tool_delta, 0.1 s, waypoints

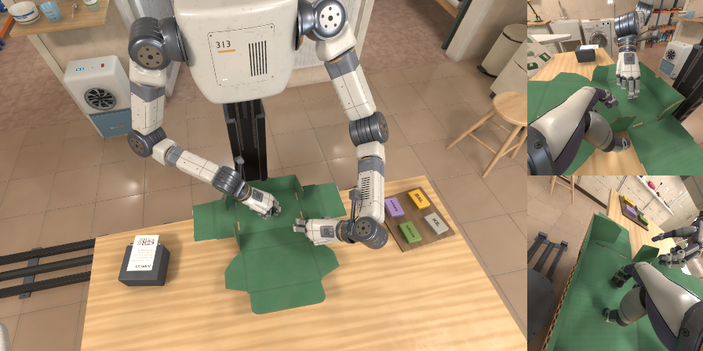R -35 945 498, 0 100 0, 99 0 -14, 54, tips 15 14 124, 24 85 125, 6 81 125, -10 40 65, -21 39 58. L 122 874 416, -12 82 56, 99 5 15, 70, tips 15 -4 125, 24 -88 126, 6 -92 126, -10 -40 66, -21 -39 60. Base. Camera 1762, -3 82 56, 100 4 0

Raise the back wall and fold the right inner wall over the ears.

R500496511501501498502t500497500i500498500m500502501r500500500l499500499 L499499512500500500492t500496500i500504500m500505500r500500501l500500500 B500500500
